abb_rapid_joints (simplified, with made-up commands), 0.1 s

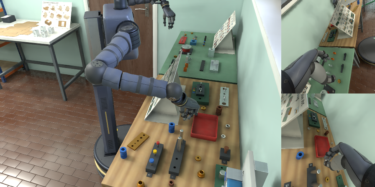R joints 96 122 -109 108 113 -52 -55, 290 -538 970, 0 0 -100, 88 48 0, 5, tips 15 38 125, 24 56 125, 6 59 127, -10 42 59, -21 41 54. L joints 104 90 -98 103 123 -75 -60, 418 399 1093, 0 0 -100, -33 94 0, 57, tips 15 -11 124, 24 -82 125, 6 -83 126, -10 -40 66, -21 -40 59. Torso joints 758. Base. Camera -5 -1329 1672, 9 82 -56, 99 -13 -4
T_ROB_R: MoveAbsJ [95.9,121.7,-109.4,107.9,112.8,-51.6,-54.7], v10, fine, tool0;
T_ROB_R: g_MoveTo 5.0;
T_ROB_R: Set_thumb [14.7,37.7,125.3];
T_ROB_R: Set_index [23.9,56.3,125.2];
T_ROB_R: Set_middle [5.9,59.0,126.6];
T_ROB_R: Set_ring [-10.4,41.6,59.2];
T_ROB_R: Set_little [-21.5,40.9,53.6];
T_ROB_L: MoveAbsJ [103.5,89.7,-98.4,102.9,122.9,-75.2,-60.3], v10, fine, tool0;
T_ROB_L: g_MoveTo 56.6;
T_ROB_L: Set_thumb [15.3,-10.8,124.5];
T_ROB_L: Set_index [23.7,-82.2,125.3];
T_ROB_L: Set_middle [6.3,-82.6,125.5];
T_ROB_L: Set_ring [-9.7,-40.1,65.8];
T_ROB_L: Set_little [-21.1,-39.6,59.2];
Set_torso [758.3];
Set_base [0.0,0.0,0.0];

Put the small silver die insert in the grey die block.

T_ROB_R: MoveAbsJ [96.7,117.6,-111.2,108.4,114.4,-53.1,-59.6], v200, fine, tool0;
T_ROB_R: g_MoveTo 0.0;
T_ROB_R: Set_thumb [13.8,46.6,122.5];
T_ROB_R: Set_index [23.0,54.1,124.4];
T_ROB_R: Set_middle [6.1,52.7,124.0];
T_ROB_R: Set_ring [-9.7,41.6,59.6];
T_ROB_R: Set_little [-21.0,41.0,53.4];
T_ROB_L: g_MoveTo 56.4;
T_ROB_L: Set_thumb [15.3,-11.1,124.5];
T_ROB_L: Set_index [23.7,-82.4,125.3];
T_ROB_L: Set_middle [6.2,-82.9,125.5];
T_ROB_L: Set_ring [-9.8,-40.2,65.4];
T_ROB_L: Set_little [-20.9,-39.6,59.3];
